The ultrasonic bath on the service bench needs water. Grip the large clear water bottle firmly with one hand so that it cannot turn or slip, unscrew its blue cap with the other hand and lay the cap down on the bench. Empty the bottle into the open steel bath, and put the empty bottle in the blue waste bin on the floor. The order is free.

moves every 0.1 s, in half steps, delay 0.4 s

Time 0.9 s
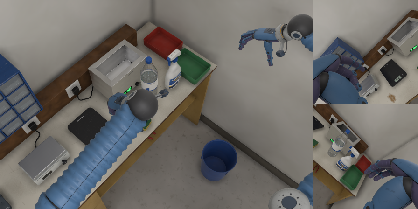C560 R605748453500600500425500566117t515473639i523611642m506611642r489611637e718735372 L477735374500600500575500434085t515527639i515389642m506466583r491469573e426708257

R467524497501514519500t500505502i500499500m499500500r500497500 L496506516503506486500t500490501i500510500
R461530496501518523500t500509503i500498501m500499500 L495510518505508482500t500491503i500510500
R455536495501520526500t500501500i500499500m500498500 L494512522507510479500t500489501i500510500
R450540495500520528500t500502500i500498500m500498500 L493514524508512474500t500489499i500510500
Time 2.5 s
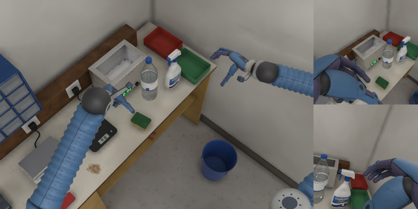C560 R570776453445582514474467591110t515479641i523604643m506604642r490605637e718741374 L476746393553584507549477416032t516493644i515429642m506465581r492469571e416742262

R440548491501524531500 L495520529509512473500t499497500i500499500m500501501r500500501
R440546491501524531500 L496520532509512473500m500501501
R440546491501524531500 L496520532507512472500
R439548493501524531500 L496520532507512472500
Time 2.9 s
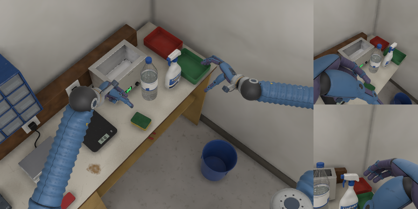C560 R557786452432569525498463593111t515479641i523604643m506604642r490605637e712751384 L476750401570571505535473410029t515491644i515430642m506465580r492468570e417756266

R438548495502522529500 L497520530510512471500
R440548496502522529500 L496522532510512471500
R440546496501524531500 L497520533509512473500
R448540498500522528500 L500516528507512476500
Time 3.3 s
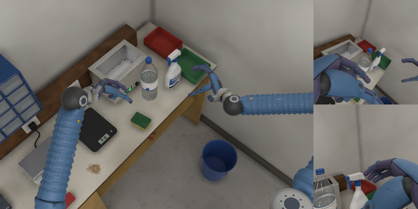C560 R544796452424552538522465591111t515479641i523604643m506604642r490605637e700760397 L475754408583555502521472406028t516490644i515429642m506465580r492468571e421769272

R459532500500516521500 L500514521505510480500
R466524499502514517500 L500510516505508482500
R468520500502514517500e443558518 L501508514504506484500
R471518502501512514500e452574507 L499508513503506486500
